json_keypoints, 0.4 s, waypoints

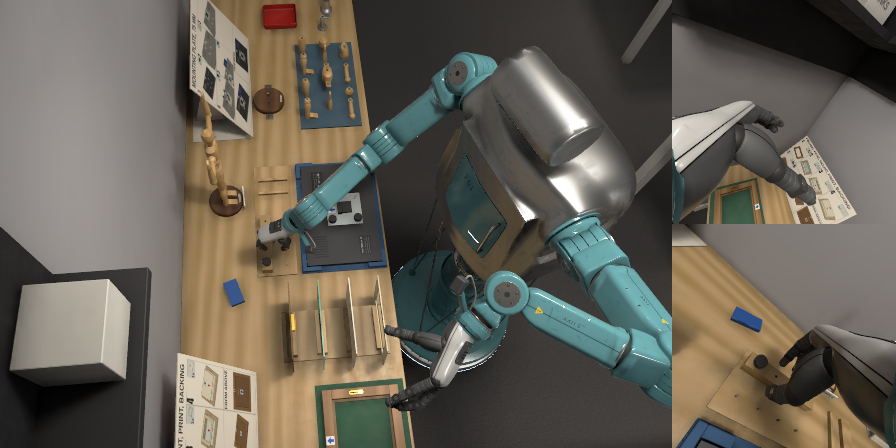R 575 -200 84, -1 -1 -100, 93 -38 0, 22, tips 15 21 124, 15 72 125, 7 44 75. L 510 310 608, 79 -37 -49, -37 -92 11, 96, tips 15 12 123, 21 -106 124, 4 -106 125. Base. Camera 705 472 1591, -19 -40 -90, -92 38 3
{"right": {"points": [575.7, -199.3, 204.2, 555.6, -192.2, 84.3, 594.4, -207.9, 84.2], "thumb": [15.1, 21.0, 124.4], "index": [15.4, 72.1, 125.4], "middle": [6.5, 43.6, 74.5]}, "left": {"points": [415.6, 354.1, 667.5, 488.8, 256.0, 614.6, 531.4, 363.2, 602.1], "thumb": [15.2, 12.0, 123.1], "index": [21.2, -105.6, 124.2], "middle": [4.1, -106.2, 125.3]}, "base": [0.0, 0.0, 0.000]}

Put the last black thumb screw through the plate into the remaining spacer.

{"right": {"points": [594.1, -196.7, 202.2, 573.7, -190.7, 82.3, 613.5, -203.1, 82.2], "thumb": [15.0, 21.8, 124.3], "index": [15.7, 71.6, 125.4], "middle": [6.5, 43.7, 74.7]}, "left": {"points": [414.9, 353.9, 668.0, 488.1, 255.9, 615.1, 530.5, 363.0, 602.3]}, "base": [0.0, -0.1, -0.001]}
